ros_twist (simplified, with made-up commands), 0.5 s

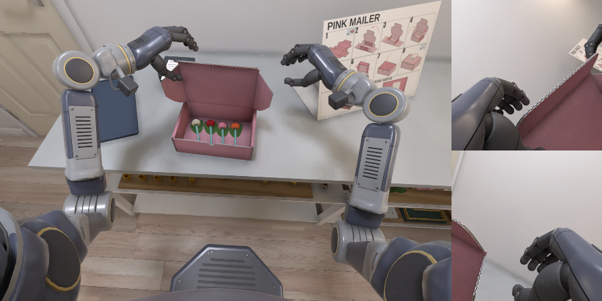R 570 -132 220, 47 59 -66, 70 20 68, 30, tips 15 24 124, 21 70 125, 4 68 125, -13 71 122, -27 71 109. L 563 131 241, 45 -49 -75, -59 46 -66, 66, tips 15 -6 124, 20 -87 125, 4 -87 125, -13 -88 122, -27 -87 110. Base. Camera 102 4 564, 53 3 -85, 5 -100 0

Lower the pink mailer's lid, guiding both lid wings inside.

right_twist: {linear: {x: -0.047, y: 0.007, z: -0.012}, angular: {x: 0.49, y: 0.22, z: -0.45}}
right_gripper: {position: 0.020}
right_thumb: {thumb_x: 0.001, thumb_y: 0.013, thumb_z: -0.002}
right_index: {index_x: 0.000, index_y: -0.009, index_z: -0.001}
right_middle: {middle_x: 0.000, middle_y: -0.004, middle_z: -0.001}
right_ring: {ring_x: 0.000, ring_y: -0.006, ring_z: 0.000}
right_little: {little_x: 0.000, little_y: -0.002, little_z: 0.000}
left_twist: {linear: {x: -0.019, y: -0.023, z: 0.005}, angular: {x: 0.04, y: -0.03, z: 0.35}}
left_gripper: {position: 0.065}
left_thumb: {thumb_x: 0.000, thumb_y: 0.000, thumb_z: 0.000}
left_index: {index_x: 0.000, index_y: 0.000, index_z: 0.000}
left_middle: {middle_x: 0.000, middle_y: 0.000, middle_z: 0.000}
left_ring: {ring_x: 0.000, ring_y: 0.000, ring_z: 0.000}
left_little: {little_x: 0.000, little_y: 0.000, little_z: 0.000}
cmd_vel: {linear: {x: 0.000, y: 0.000}, angular: {z: 0.000}}
